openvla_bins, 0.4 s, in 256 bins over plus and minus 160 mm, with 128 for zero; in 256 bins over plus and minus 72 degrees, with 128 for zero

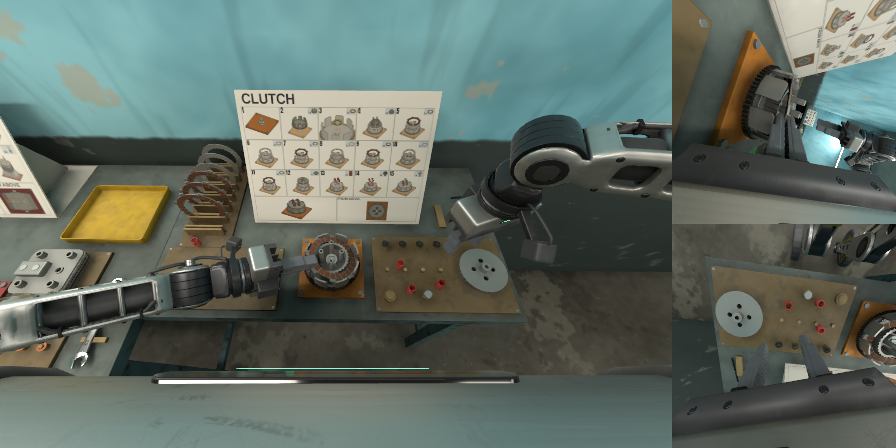R 230 34 445, 0 54 84, -94 28 -18, 42. L -53 77 501, 87 -11 48, 32 -62 -72, 2. Base. Head 0 57. Camera 526, 0 -54 -84

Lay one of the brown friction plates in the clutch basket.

128 128 128 128 128 128 98 128 128 128 128 128 128 40 128 128 128 128 128
